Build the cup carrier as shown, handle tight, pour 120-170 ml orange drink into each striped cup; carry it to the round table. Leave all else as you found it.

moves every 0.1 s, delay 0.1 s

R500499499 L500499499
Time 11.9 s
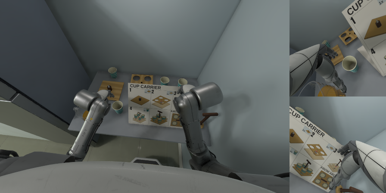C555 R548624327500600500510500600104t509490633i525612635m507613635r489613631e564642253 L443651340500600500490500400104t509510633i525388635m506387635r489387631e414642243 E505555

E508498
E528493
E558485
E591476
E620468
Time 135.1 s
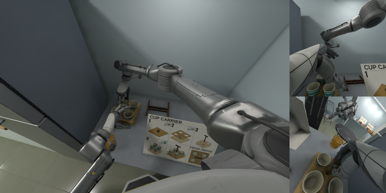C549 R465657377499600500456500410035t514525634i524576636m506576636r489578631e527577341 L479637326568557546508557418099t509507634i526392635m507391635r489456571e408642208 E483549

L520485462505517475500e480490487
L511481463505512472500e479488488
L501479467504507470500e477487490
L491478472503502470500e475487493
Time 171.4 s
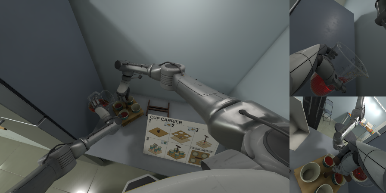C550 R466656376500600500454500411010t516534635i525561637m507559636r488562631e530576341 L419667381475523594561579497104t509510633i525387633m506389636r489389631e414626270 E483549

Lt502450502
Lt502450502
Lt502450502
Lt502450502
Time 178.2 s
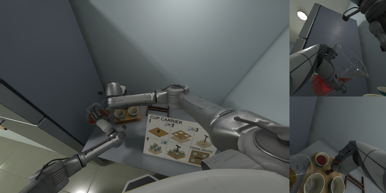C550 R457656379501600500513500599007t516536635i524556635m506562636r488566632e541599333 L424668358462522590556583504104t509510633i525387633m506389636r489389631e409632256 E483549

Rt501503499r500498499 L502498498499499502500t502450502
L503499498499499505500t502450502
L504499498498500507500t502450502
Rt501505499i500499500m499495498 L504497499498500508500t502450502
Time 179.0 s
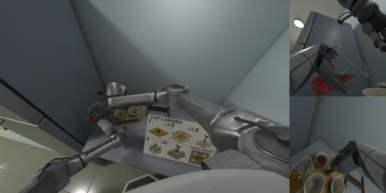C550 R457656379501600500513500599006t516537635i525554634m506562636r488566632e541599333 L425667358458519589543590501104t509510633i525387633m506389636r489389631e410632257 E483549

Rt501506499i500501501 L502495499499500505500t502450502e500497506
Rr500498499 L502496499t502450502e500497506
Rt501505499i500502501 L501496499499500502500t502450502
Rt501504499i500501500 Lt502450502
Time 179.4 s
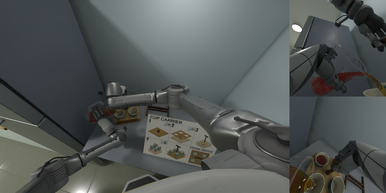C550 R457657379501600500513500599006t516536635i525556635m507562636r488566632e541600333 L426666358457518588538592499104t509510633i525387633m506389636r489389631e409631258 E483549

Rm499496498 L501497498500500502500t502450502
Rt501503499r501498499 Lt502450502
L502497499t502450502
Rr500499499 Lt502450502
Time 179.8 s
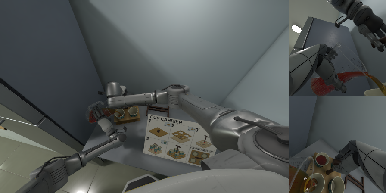C550 R457656379501600500513500599007t516536635i525556635m507563636r488566632e541599333 L426666358457518588537593499104t509510633i525387633m506389636r489389631e409631258 E483549

L501497499500500502500t502450502
L501497498t502450502
Rt501504499 Lt502450502
L502497499499500502500t502450502
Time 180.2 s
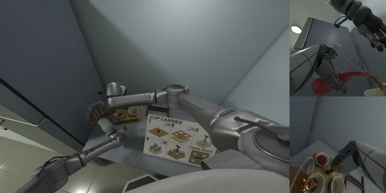C550 R457656379501600500513500599007t516536635i525556635m506563636r488567631e541599333 L426665358457517588536593499104t509510633i525387633m506389636r489389631e409631258 E483549

L502497499t502450502
Rt501505499 Lt502450502
L501497498t502450502
Rm500495498 L501497499500500502500t502450502
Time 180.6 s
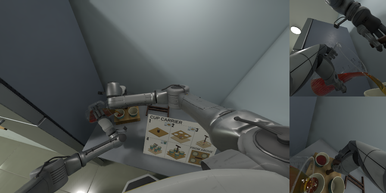C550 R457656379501600500513500599007t516536635i525556635m506563636r488567631e541599333 L426665358456518588535594499104t509510633i525387633m506389636r489389631e408631258 E483549

L501497499t502450502
Rr501500500 Lt502450502
Rt501504499 Lt502450502
Rm500496498 L501497498499500502500t502450502
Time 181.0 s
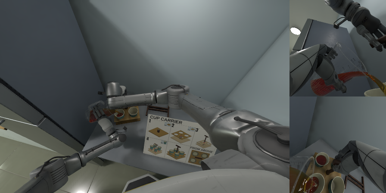C550 R457656379501600500513500599007t516536635i525556635m507562636r488567631e541599333 L426665358456517588534594499104t509510633i525387633m506389636r489389631e409631258 E483549

Rr500499500 L502496499t502450502
Lt502450502
L502497499500501501500t502450502
L501497498500501502500t502450502
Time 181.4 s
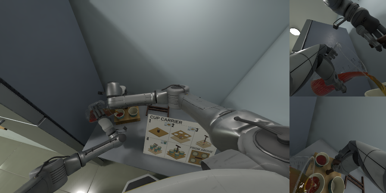C550 R457656379501600500513500599007t516536635i525556635m507562636r489567632e541599333 L426665358456517588533595498104t509510633i525387633m506389636r489389631e408631258 E483549

Rr500498499 L501497498500500502500t502450502
Lt502450502
Lt502450502
Rr500499500 L501497499500500502500t502450502
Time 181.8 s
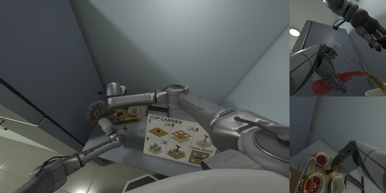C550 R457656379501600500513500599007t516536635i525556635m507562636r489567631e541599333 L426664358456517588531595498104t509510633i525387633m506389636r489389631e408631258 E483549

Rt501504499 L500498499500500499500t502450502
Rt501504499 L498501498502500493500t502450502
Rt501504499 L496504497503500487500t502450502
Rt501504499 L496504497504500485500t502450502e505502500
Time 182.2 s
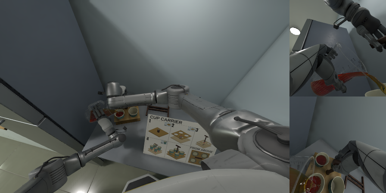C550 R457656379501600500513500599007t516536635i525556635m507562636r489567632e541599333 L426665358457517589535594499104t509510633i525387633m506389636r489389631e408631258 E483549

Rt501504499 L497503497503500487500t502450502e503502501
Rt501504499 Lt502450502
L500499498500500499500t502450502
Rt502504499m499495498 Lt502450502
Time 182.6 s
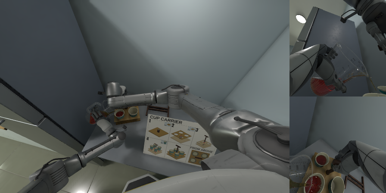C550 R457656379501600500513500599007t516536635i525556635m507562636r489567632e541599333 L424667357460521589552586503104t509510633i525387633m506389636r489389631e409632257 E483549

Rt502504499 L501498499t502450502
Rt502505499r500498499 Lt502450502
Rt502505499i500499499 Lt502450502
Rt502505499 Lt502450502
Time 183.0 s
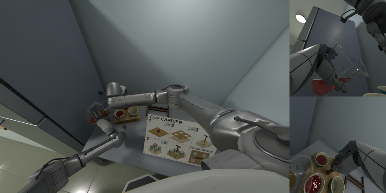C550 R457656379501600500513500599007t516536635i525556635m507562636r489567632e541599333 L424667357461521589552586502104t509510633i525387633m506389636r489389631e409632257 E483549

Rt502505499r500499500 Lt502450502
Rt502506499i500499500m499494498 Lt502450502
Rt502508498m499493497r500498499 Lt502450502
Rt502508498m500494498 Lt502450502
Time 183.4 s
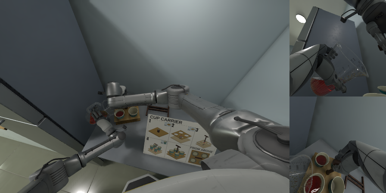C550 R457656379501600500513500599006t516536635i525555634m507562636r489567632e541599333 L424667358461521589552586502104t509510633i525387633m506389636r489389631e409632257 E483549

Rt502506499r500499500 Lt502450502
Rt502505499 Lt502450502
Ri500501500m499496498 Lt502450502
Lt502450502
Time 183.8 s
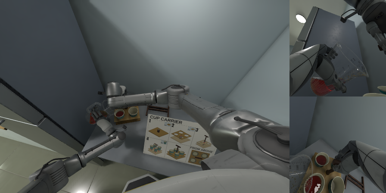C550 R457656379501600500513500599006t516536635i525555635m507562636r489567632e541599333 L424667358461521589552586502104t509510633i525387633m506389636r489389631e409632257 E483549

Rt501504499m499497499 Lt502450502
Ri500501501 Lt502450502
Lt502450502
Rt500504499 Lt502450502
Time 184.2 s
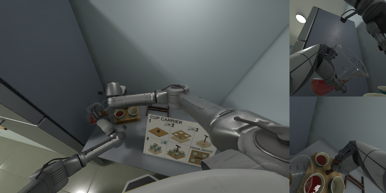C550 R457656379501600500513500599007t516536635i525556635m507563637r489567632e541599333 L424667358461521589552586502104t509510633i525387633m506389636r489389631e409632257 E483549

Lt502450502
Rt500503499 Lt502450502
Ri500501500 Lt502450502
Lt502450502
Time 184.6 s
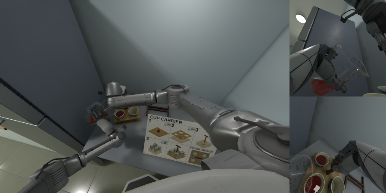C550 R457656379501600500513500599007t516536635i525556636m507563637r489567632e541599333 L424667358461521589552586502104t509510633i525387633m506389636r489389631e409632257 E483549

Lt502450502
Lt502450502
Lt502450502
Lt502450502
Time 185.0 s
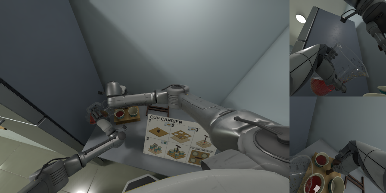C550 R457656379501600500513500599008t516536635i525557636m507562637r489567632e541599333 L424667358461521589552586502104t509510633i525387633m506389636r489389631e409632257 E483549

Lt502450502
Lt502450502
Lt502450502
R502498499500501501500 Lt502450502
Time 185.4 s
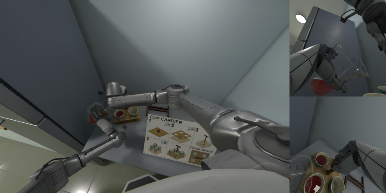C550 R457656379501600500513500599008t516536635i525557636m507562637r489567632e541599333 L424667358461521589552586502104t509510633i525387633m506389636r489389631e409632257 E483549

R502498499500504501500 L504496498t502450502
R502498500500508500500 L508494497500499501500t502450502
R502498501500513500500 L511492496t502450502
R502498501500517500500t501505499i500499499 L512491496500499502500t502450502e507503498
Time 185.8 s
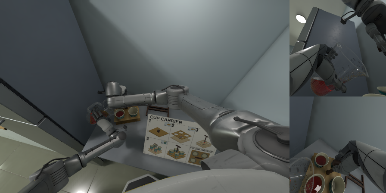C550 R457656380500600500518500598009t516535635i525557636m507562637r489567632e539600332 L426666357460521589552586503104t509510633i525387633m506389636r489389631e409632257 E483549

R502498502500521500500t501507498m500496498 L513492495t502450502e510506494
R503498502500525499500t502510498i500498499 L515494495500499502500t502450502e512507495
R504498502500528499500t502514497i500498500 L516497495500499503500t502450502e513506497
R503498502500528500500t503518496i499496499m499495498 L515499495t502450502e515506498
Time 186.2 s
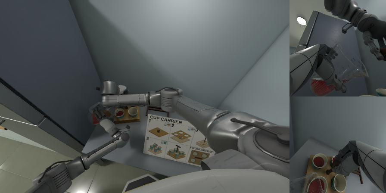C549 R458657381500600500546500589012t515532635i525556635m507563637r489569632e531601329 L431664356458521589550586503104t509510633i525387633m506389636r489389631e412634254 E483549

R503498502500524500500t503519495i499496498m499494497r500496498 L513501495500499502500t502450502e515506497
R503498501500521499500t503517496i499497499m499493497 L512502496t502450502e515506497
R503498500499517499500t502513496i500499500 L509501497500500502500t502450502
R502498499499512500500i500500501m499492497 L508501497t502450502
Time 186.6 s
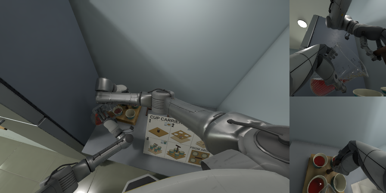C550 R459656382500600500576500566007t516535635i524553634m507564637r489571632e518600325 L437665354457520588548588504104t509510633i525387633m506389636r489389631e419637252 E483549

R502497499500507500500t502512497r500497499 L505500497499500501500t502450502
Rr500496499 Lt502450502
Lt502450502
Rt502511497i500500499 Lt502450502
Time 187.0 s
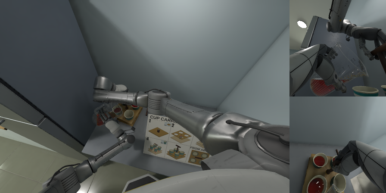C550 R459656383500600500580500559008t516535635i524553635m507564637r489571632e516600325 L438666354457520588547588503104t509510633i525387633m506389636r489389631e420637252 E483549

Rt502510497m499493497r500497499 Lt502450502
Rt502509498i500501500m499493498 Lt502450502
Rt503511497r500496499 Lt502450502
R500497499t503515496i500498499m499492497 Lt502450502
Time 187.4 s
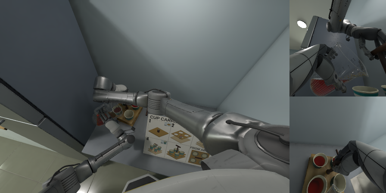C550 R459656383500600500580500559008t516535635i524554634m507564637r489570632e516600325 L438666354457520588547588503104t509510633i525387633m506389636r489389631e420637252 E483549

Lt502450502
Rt503514496 Lt502450502
Rr500496498 Lt502450502
Rt503512497i499499500m499492497 Lt502450502
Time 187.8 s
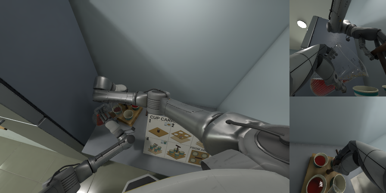C550 R459657383501600500581500559006t516536635i524553633m507564637r489570632e516600325 L438666354457520588547588503104t509510633i525387633m506389636r489389631e420637252 E483549

Rt503512497 Lt502450502
Lt502450502
Lt502450502
Rt503510498r500498499 Lt502450502
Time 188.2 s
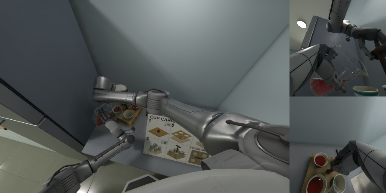C550 R459657383500600500581500559006t516536635i524554634m507564637r488570632e516600324 L438666354457520588547588503104t509510633i525387633m506389636r489389631e420637252 E483549

Rt503509498i500499500m499493497 Lt502450502
Rt503508498 Lt502450502
Rt503507498i501501500r500498499 Lt502450502
Rt502506498m499494497r500499500 Lt502450502
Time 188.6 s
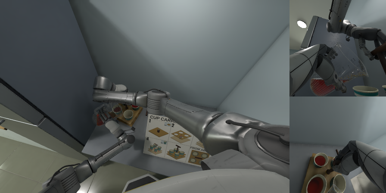C550 R459656383500600500581500559007t516536635i524554634m507564637r488571632e516600325 L438666354457520588547588503104t509510633i525387633m506389636r489389631e420637252 E483549

Rt502505499i500502500m499495498 L503499499500499501500t502450502
Rt501507498 L511500499500497502500t502450502
Rt501511498i499499500m499493498r500498499 L516499499500496503500t502450502
Rt501513496i500497499m499493497r500497499 L512498499499497505500t502450502
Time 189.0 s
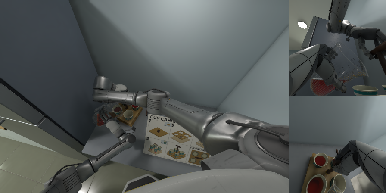C550 R459656383500600500581500559008t516536635i524556634m507564637r488571632e516599325 L440666354455520587547588504104t509510633i525387633m506389636r489389631e423638253 E483549

Rt501513496 L506497500498499506500t502450502
Rt501511497r500498499 L503497500497500507500t502450502
Rt501509497i500499500 L503497499497500507500t502450502
Rt501510497 L503495499498500506500t502450502
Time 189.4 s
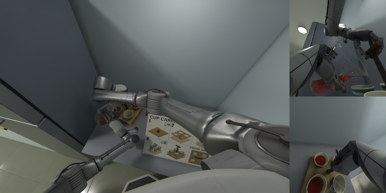C550 R459657383500600500581500559006t516537634i524554634m507564637r488571632e516600324 L443666354451518585540592503104t509510633i525387633m506389636r489389631e426638254 E483549

Rt501510497 L503494499498500506500t502450502
Rt501510497 L502494500498500506500t502450502
Rt501510497 L502495500499500505500t502450502
L502496499t502450502
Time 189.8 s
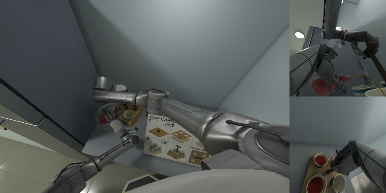C550 R459657383500600500581500559006t516537634i524554634m507564637r488571631e516600325 L443665354449517585532595500104t509510633i525387633m506389636r489389631e425638254 E483549

L502497498500501502500t502450502
L501497498t502450502
L501497499499500501500t502450502
Lt502450502
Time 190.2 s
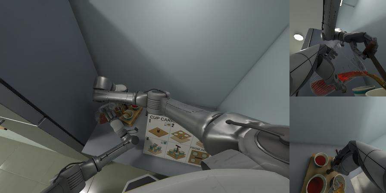C550 R459657383500600500581500559006t516537634i524554634m507564637r488571631e516600324 L444664354450515585529596500104t509510633i525387633m506389636r489389631e424638254 E483549

L501497499500500502500t502450502
Lt502450502
L501497499t502450502
L501497499499500501500t502450502
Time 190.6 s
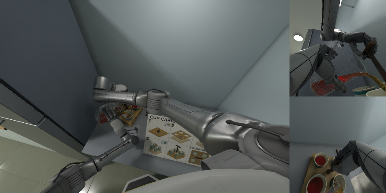C550 R459657383500600500581500559006t516537634i524554634m507564637r488571631e516600324 L444664354449515585528596499104t509510633i525387633m506389636r489388631e424637254 E483549

L502497499499500502500t502450502
Rt501510497i499498499 Lt502450502e500498506
Lt502450502
L501497499500500501500t502450502
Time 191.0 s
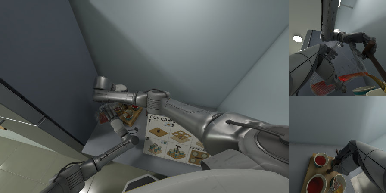C550 R459657383500600500581500559006t516537634i524554634m507564637r488571631e516600325 L444663354449515585527596499104t509510633i525387633m506389636r489388631e424637255 E483549

Rt501511497 Lt502450502
Rt501512497i500498499m500492497 L501497498500500502500t502450502
Rt501512497i500497499 L501497498499500502500t502450502
Rt501512497 Lt502450502
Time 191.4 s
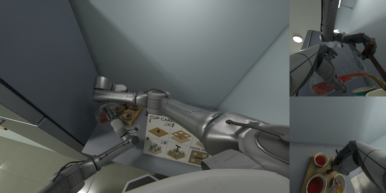C550 R459657383500600500581500559006t516537634i524554634m507564637r488571631e516600324 L444663354449514585525597499104t509510633i525387633m506389636r489388631e423637255 E483549

Rt501511497i499498499m499494498 L501498499500500501500t502450502
Rt501509498r501499500 L501498499500500502500t502450502
Rt500507498i499500500m499495498 L502497499t502450502
Rt500506498r501498499 Lt502450502
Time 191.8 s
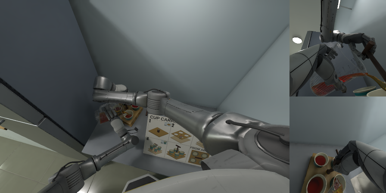C550 R459656383500600500581500559005t516537635i524554634m507563637r489572632e516600325 L444663355449514585524597498104t509510633i525387633m506389636r489388631e423637255 E483549

Rt500506498i501500500r500498499 L502497499499500502500t502450502
Rt500505499m499496498 Lt502450502
Rt501506499r500499500 Lt502450502
Rt501509498m499495498 L501498498500500501500t502450502
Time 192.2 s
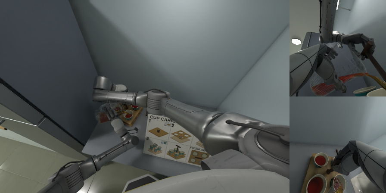C550 R459656383500600500581500559006t516536635i524554634m507563637r489571631e516599325 L445662355448514584522597497104t509510633i525387633m506389636r489388631e423637255 E483549

Rt501509498 L501497498500500502500t502450502
Rt501507498 L501497499t502450502
Rt501506498i500501500 L500498499500500500500t502450502
Rt501505499 L498501498502500493500t502450502
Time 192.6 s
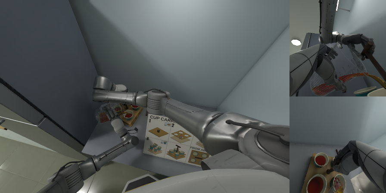C550 R459656383500600500581500559006t516537635i525555634m507564637r489572632e516600325 L445662355448513584521598497104t509510633i525387633m506389636r489388631e423637255 E483549

L495504496504500487500t502450502
Rt501508498i499499500 L495504496505500485500t502450502
L496502497505500487500t502450502
Rt501508498 L498500498503500493500t502450502
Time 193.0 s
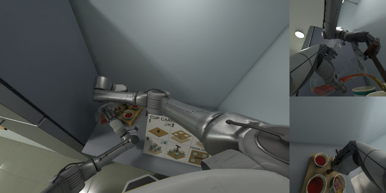C550 R459656383500600500581500559007t516536635i525555634m507563637r489572632e516599325 L443664354451518585536593502104t509510633i525387633m507389636r489388631e424638254 E483549

Rt501507498i501500500 Lt502450502
Rt501506498 Lt502450502
Ri500501500 Lt502450502
Lt502450502
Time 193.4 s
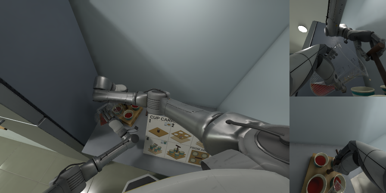C550 R459656383500600500581500559007t516537635i525555634m507563637r489572632e516599325 L442665354452519586543590504104t509510633i525387633m507389636r489388631e425638253 E483549

Rt501508498i499499500 Lt502450502
Rt501511497i500497499m499494497r500498499 Lt502450502
Rt501512497m499493497 Lt502450502
Rt501511497 Lt502450502
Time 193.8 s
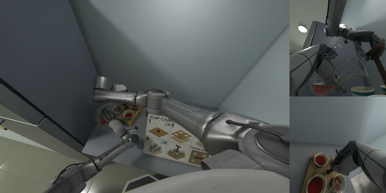C550 R459656383500600500581500559006t516537634i524554634m507563637r489572631e516599325 L442665354452519586542590504104t509510633i525387633m507389636r489388631e425638253 E483549

Rt501511497 Lt502450502
Rt501510497i499499500 Lt502450502
Rt501510497r500499500 Lt502450502
Rt501509498m500494498 Lt502450502
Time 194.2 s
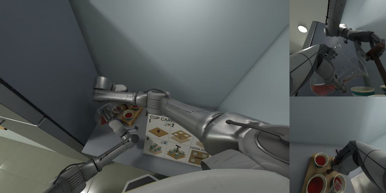C550 R459656383500600500581500559005t516537634i525554634m507563637r489572631e516600325 L442665354452519586542590504104t509510633i525387633m507389636r489388631e425638253 E483549

Rt501509498i500499500 Lt502450502
Rt501508498 Lt502450502
Rt501507498i501500500m499495498 Lt502450502
Rt501506499 Lt502450502
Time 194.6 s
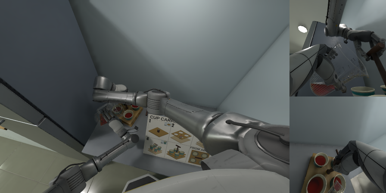C550 R459656383500600500581500559006t516537635i524555635m508563637r489572632e516599325 L442664354452519586542590504104t509510633i525387633m507389636r489388631e425638253 E483549

Rt501505499i500501500 Lt502450502
Lt502450502
Rt501504499i500501500m499496498 Lt502450502
Ri500501500 Lt502450502
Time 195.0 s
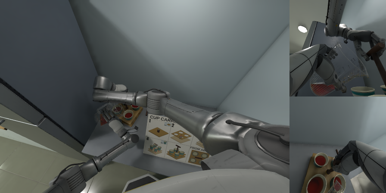C550 R459656383500600500581500559007t516536635i525555635m507563637r489572632e516599325 L442665354452519586542590504104t509510633i525387633m507389636r489388631e425638253 E483549

Lt502450502
Lt502450502
Lt502450502
Lt502450502
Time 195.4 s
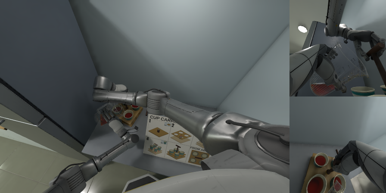C550 R459656383500600500581500559008t516536635i525556635m507563637r489572632e516599325 L442665354452519586542590504104t509510633i525387633m507389636r489388631e425638253 E483549

Lt502450502
Lt502450502
Lt502450502
Lt502450502
